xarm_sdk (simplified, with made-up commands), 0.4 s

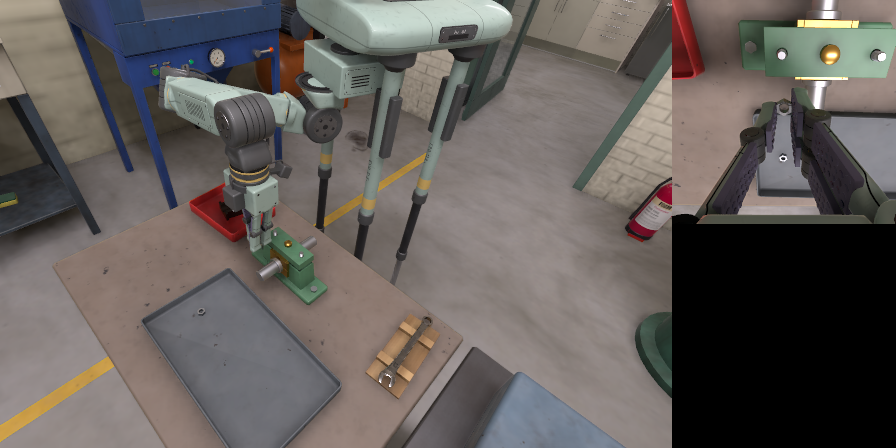R 542 335 119, 0 0 -100, -29 96 0, 12. Base. Camera 687 808 620, -42 -60 -69, -86 50 8
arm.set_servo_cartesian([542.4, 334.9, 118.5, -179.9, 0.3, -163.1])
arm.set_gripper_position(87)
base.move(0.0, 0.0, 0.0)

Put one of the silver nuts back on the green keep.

arm.set_servo_cartesian([512.3, 327.4, 142.1, -179.9, 0.0, -123.5])
arm.set_gripper_position(55)
base.move(-0.1, -0.1, 0.0)
